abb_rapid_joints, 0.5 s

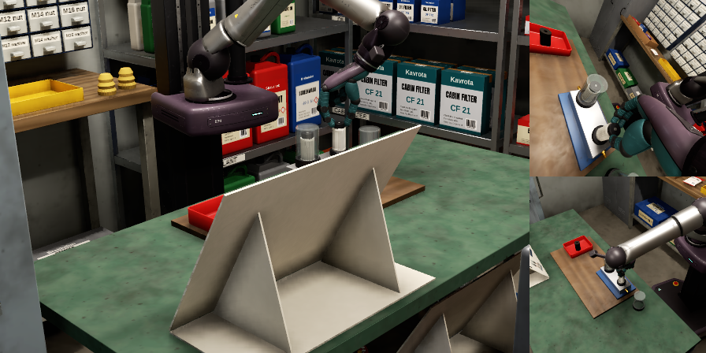R joints -39 49 -41 67 4 99 134, 540 76 137, 0 0 -100, -67 -75 0, 18, tips 12 30 124, 23 62 125, 6 62 125, -10 42 56, -22 42 51. Torso joints 640. Base. Camera 1927 -962 629, -81 49 -34, 53 85 -3
MoveAbsJ [-39.4,49.5,-41.3,67.5,4.5,99.1,133.5], vmax, fine, tool0;
g_MoveTo 17.8;
Set_thumb [12.4,29.6,123.6];
Set_index [23.4,62.4,125.0];
Set_middle [6.0,62.5,124.8];
Set_ring [-10.4,42.4,55.9];
Set_little [-22.0,41.9,51.0];
Set_torso [639.9];
Set_base [0.0,0.0,0.0];

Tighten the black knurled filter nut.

MoveAbsJ [-43.0,44.4,-41.0,71.6,-3.0,93.7,123.3], vmax, fine, tool0;
g_MoveTo 57.7;
Set_thumb [13.8,3.7,123.9];
Set_index [23.5,86.8,125.1];
Set_middle [6.0,86.8,125.0];
Set_ring [-9.5,39.4,58.9];
Set_little [-21.0,39.9,56.0];
Set_base [0.0,0.1,0.0];
